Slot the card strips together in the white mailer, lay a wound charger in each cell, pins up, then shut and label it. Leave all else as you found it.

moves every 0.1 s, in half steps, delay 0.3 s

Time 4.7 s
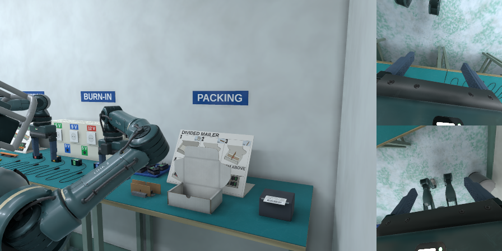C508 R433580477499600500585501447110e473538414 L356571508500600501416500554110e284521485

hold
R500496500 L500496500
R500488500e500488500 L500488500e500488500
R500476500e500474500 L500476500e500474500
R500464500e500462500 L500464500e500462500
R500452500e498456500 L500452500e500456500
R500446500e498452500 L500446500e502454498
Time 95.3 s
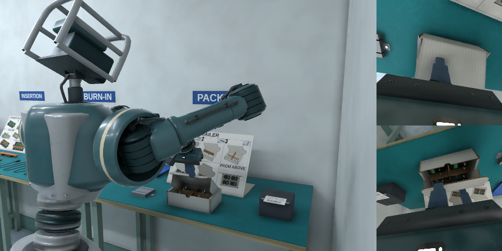C508 R502590500521588542411500545000e538513426 L497602535500600500589500454000e424533534

R504520506528502486500e504526510
R502520506526500488500
R502520506520500492500
R504520508512500494500 L502500502500498500500
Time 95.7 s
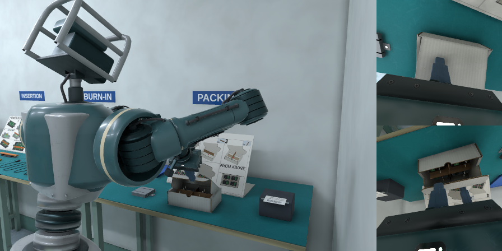C508 R502593500529578556411500545000e539517427 L497603535500600500589500454000e424533534

R504520506
R504520508 L500502500
R504522508
R506524510 L498504500
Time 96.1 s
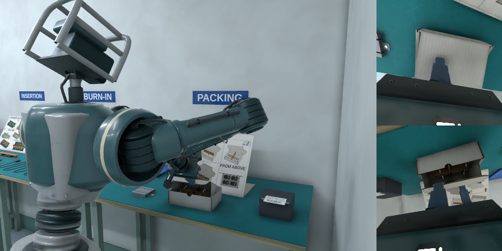C508 R503597501532571563411500545000e540522429 L497603535500600500589500455000e424533534

R506524510 L498504500
R504522510e498508510 L498504498
R504520508
R504516510 L500504498
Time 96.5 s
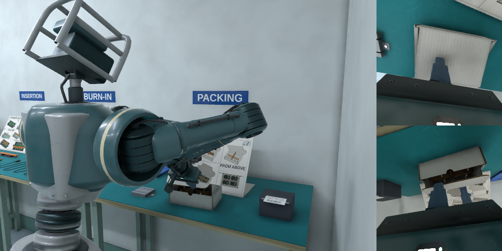C508 R504601502532571563411500545000e540526430 L497603535500600500589500455000e424533534

R506516510 L500504498
R506514510 L500504498
R504512508
R502508508 L498502500
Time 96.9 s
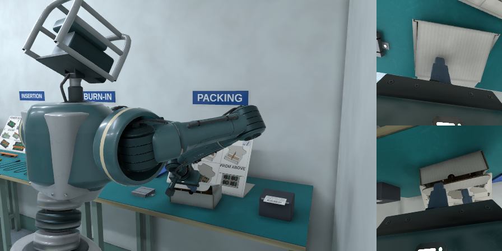C508 R504604504532571563411500545000e539527432 L497604534500600500589500455000e424533534

R502504508 L500502500
hold
R502502502
hold
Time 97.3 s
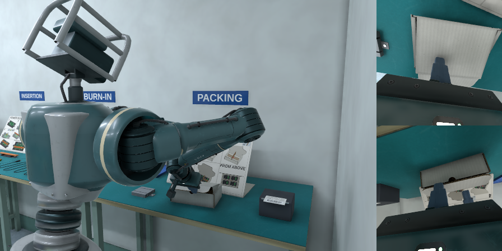C508 R505606505532571563411500545000e539529432 L497604534500600500589500455000e424534534

hold
hold
hold
L500500498
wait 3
L518504510508498490540
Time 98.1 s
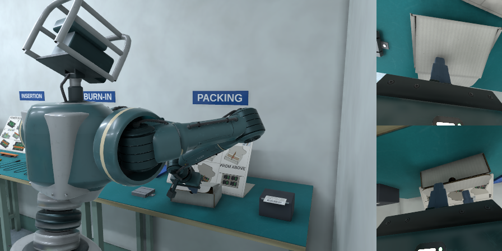C508 R505606505532571563411500545000e539529432 L497605534500600500589500455000e424534534

L538506522516494480540
L552510532526492470540
L562510538530490466540
L562508550526492470540
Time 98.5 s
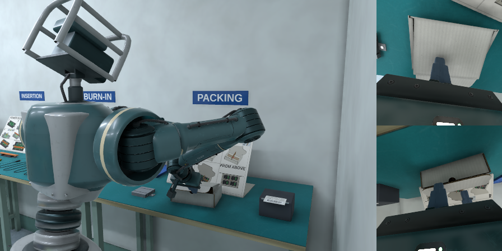C508 R505606505532571563411500545000e539529432 L500605536507600506590496456008e424534534

L556504562518496478540
L542510566510498488500
L530516556
L518526534
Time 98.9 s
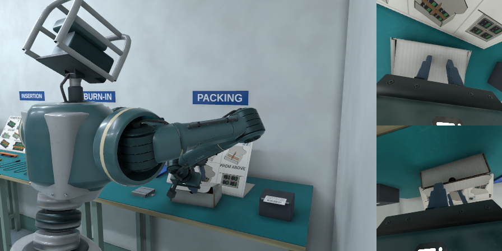C508 R505606505532571563411500545000e539529432 L513607546526594524590485459044e426535532

L512534514
L508538502
L506532502
L504520502
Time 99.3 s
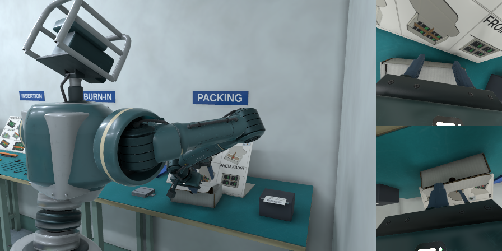C508 R505606505532571563411500545000e539529432 L517612553528593525590484459066e431541529

hold
hold
hold
L498502496
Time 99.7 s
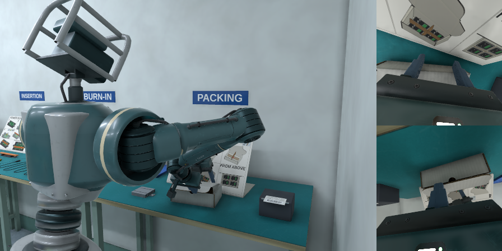C508 R505606505532571563411500545000e539529432 L518616553528593525590484459066e432544527

L498502492
R502496502 L498502490
R502492502 L498502488
R502488504 L500504484498500500500
R502486506 L500504480498502500500
